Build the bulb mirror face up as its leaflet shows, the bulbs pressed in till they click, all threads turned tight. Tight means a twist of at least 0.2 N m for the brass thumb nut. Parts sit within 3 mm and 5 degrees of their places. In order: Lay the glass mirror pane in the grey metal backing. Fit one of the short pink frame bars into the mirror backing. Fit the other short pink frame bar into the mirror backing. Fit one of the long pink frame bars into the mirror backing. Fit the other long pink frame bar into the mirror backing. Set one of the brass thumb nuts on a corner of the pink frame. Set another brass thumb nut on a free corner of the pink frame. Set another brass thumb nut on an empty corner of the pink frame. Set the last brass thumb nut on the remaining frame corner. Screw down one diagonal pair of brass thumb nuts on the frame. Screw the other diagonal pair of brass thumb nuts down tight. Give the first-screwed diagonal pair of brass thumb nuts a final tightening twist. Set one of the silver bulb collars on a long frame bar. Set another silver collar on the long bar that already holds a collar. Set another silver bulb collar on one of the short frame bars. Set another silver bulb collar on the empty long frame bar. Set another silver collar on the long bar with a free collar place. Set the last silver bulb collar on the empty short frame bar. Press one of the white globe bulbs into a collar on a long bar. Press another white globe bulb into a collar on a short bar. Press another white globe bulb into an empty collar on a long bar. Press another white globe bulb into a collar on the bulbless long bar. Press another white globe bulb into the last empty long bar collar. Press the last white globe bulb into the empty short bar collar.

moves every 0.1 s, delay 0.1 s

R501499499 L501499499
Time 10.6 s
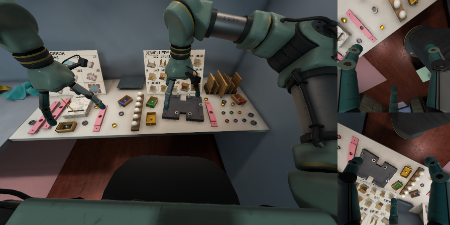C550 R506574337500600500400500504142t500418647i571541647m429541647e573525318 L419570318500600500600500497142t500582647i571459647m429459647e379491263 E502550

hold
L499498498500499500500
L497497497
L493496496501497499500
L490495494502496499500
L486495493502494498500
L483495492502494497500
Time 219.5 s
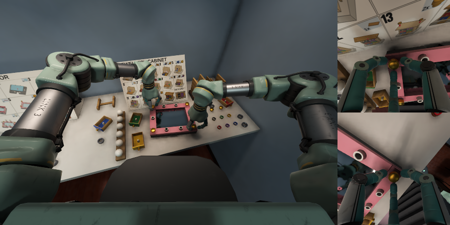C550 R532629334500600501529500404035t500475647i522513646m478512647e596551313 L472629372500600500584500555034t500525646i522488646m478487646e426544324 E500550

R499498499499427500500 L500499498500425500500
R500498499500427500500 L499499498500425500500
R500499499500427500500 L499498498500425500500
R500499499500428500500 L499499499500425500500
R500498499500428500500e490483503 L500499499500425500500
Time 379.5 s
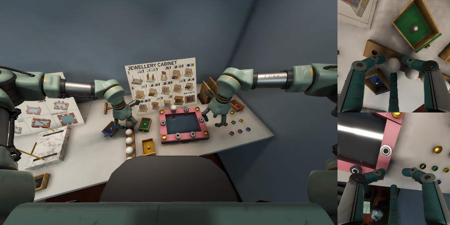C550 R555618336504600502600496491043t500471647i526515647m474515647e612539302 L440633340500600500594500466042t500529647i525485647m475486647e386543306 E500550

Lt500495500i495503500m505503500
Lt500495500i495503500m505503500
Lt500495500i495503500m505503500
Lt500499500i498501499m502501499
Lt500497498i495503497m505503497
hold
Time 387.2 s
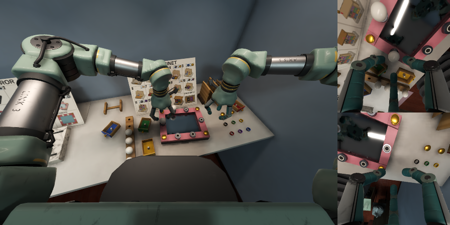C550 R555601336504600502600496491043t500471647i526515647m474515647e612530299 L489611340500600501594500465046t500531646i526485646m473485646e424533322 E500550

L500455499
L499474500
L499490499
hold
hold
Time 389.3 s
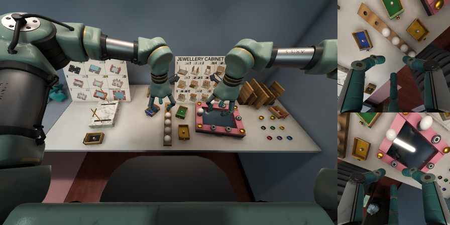C550 R555597336504600501600496491043t500471647i526515647m474515647e610527297 L489598340500600500594500465046t500531646i526485646m473485646e422523319 E500550

hold
hold
hold
hold
hold
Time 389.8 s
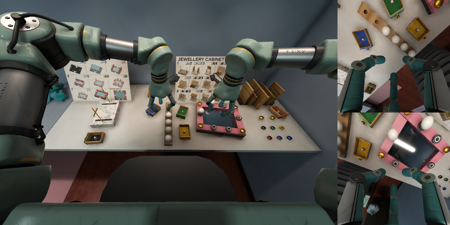C550 R555597336504600502600496491043t500471647i526515647m474515647e611527298 L489597341500600500594500465046t500531646i526485646m473485646e423523320 E500550

hold
R479503493500504500500 L479499493
R460509487500508501500 L460499489
R443514482500511501500 L443499485
R436515480500512501500 L437499484
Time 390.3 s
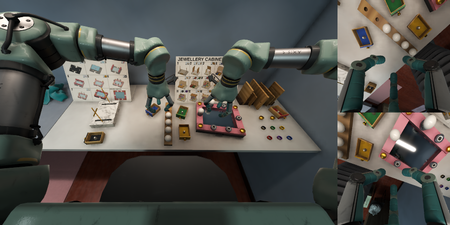C550 R550598335504600502599496488043t500471647i526515647m474515647e608527301 L484597339500600500594500465046t500531646i526485646m473485646e418523319 E500550

R435515479500513501500 L436499483
R436515479500513502500 L437499482
R437516479499513502500 L438499482
R438517480499513502500 L442499483
R438518480500513502500 L458499487
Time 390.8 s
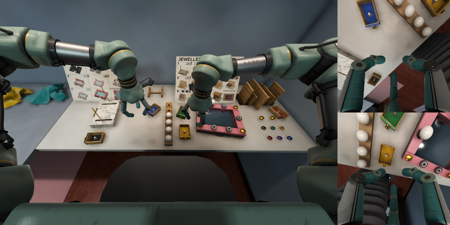C550 R526604327503600501596498471043t500471647i526515647m474515647e592532314 L460597333500600501594500465046t500531646i526485646m473485646e396523308 E500550

R439520481500513502500 L477499492
R443526481500513502500 L492499496
R450532484500512502500
R466533488500509501500
R482529492
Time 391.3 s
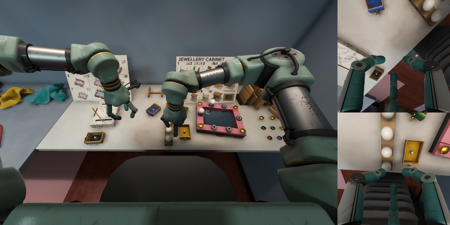C550 R502614320501600500589499454043t500471647i526515647m474515647e570542323 L449597330500600500594500465046t500531646i526485646m473485646e387523301 E500550

R495519496
R500510498
hold
hold
hold
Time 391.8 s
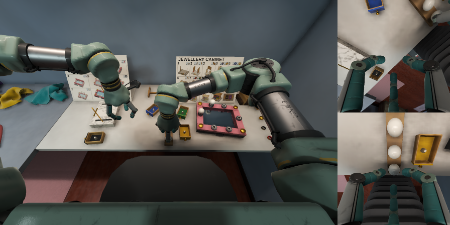C550 R497622319501600500587499450043t500471647i526515647m474515647e565548325 L449597330500600500594500465046t500531646i526485646m473485646e387523301 E500550

hold
hold
R502499499 L502499499
R503499499
L503498499
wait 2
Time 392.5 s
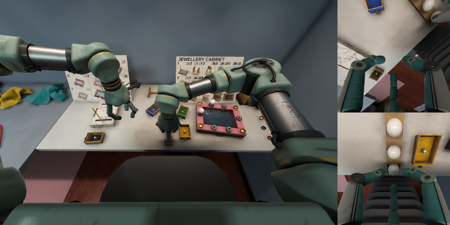C550 R497622319501600500587499450043t500471647i526515647m474515647e565548325 L450597330500600500594500465046t500531646i526485646m473485646e387523302 E500550

hold
R501511498 L501499499
R501523498
R501530498500500501500
R501527498
R500517499
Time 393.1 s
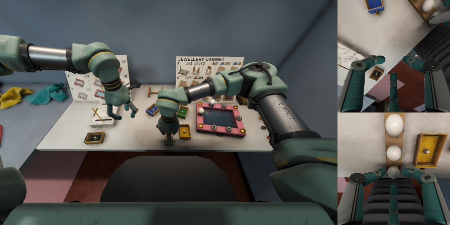C550 R498628319501600500587499450043t500471647i526515647m474515647e565552325 L450597331500600500594500465046t500531646i526485646m473485646e387523302 E500550

R501509499
hold
hold
hold
Rt500505500i495497500m505497500
hold
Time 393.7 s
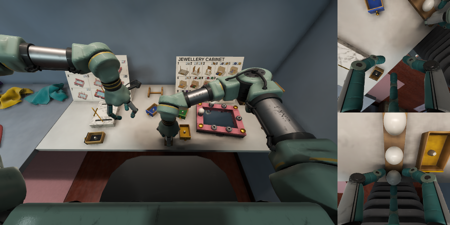C550 R497633319500600500587500450043t500471647i526515647m474515647e565556325 L450597330500600500594500465046t500531646i526485646m473485646e387523302 E500550

Rt500505500i495497500
Rt500505500i495497500m505497500
Rt500505500i495497500m505497500
Rt500501499i498499499m501499499
Rt500503498i495497497m505497497
hold
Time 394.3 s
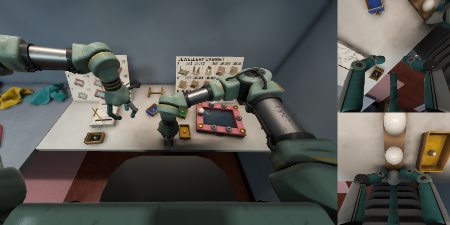C550 R497632319500600500587500450031t500477647i521512648m480512647e565555325 L450597330500600500594500465046t500531646i526485646m473485646e387523302 E500550

hold
Rm504498499
hold
hold
R501491499
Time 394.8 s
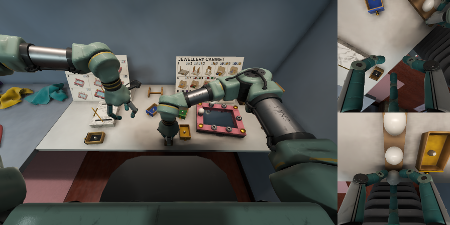C550 R497633319500600500587500450030t500477646i520511647m480511647e565556325 L450597330500600500594500465046t500531646i526485646m473485646e387523302 E500550

R501482499
R503463500
R508449503501501500500
R521444511500504500500
R536450520500507500500
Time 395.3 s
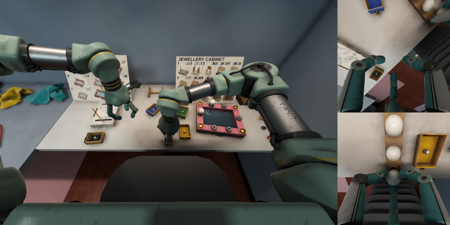C550 R498624319500600500587500450030t500477646i520511646m480511647e566549324 L450597330500600500594500465046t500531646i526485646m473485646e387523302 E500550

R550463529500509500500
R558476534500510500500
R562485537500511500500
R564490538500511500500
R564492538500510500500
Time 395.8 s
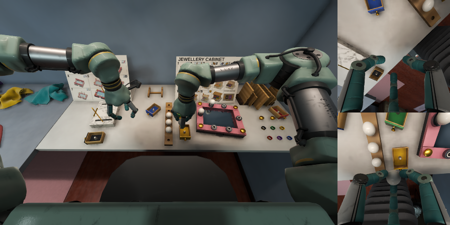C550 R516610330499600500580501441030t500477646i520511646m480511647e585539319 L450597331500600500594500465046t500531646i526485646m473485646e387523302 E500550

R564493538500510499500
R564492538500510499500
R564492538500511499500
R564493538500510500500
R564493538500510500500
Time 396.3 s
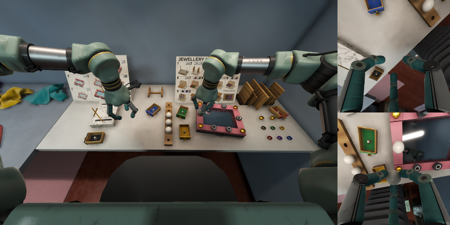C550 R541607346500600500571500430030t500477646i520511646m480511647e601537310 L450597330500600500594500465046t500531646i526485646m473485646e387523302 E500550

R564493538501510500500
R564493538501511500500
R564494538501511499500
R563497537500511499500
R560504536500510499500
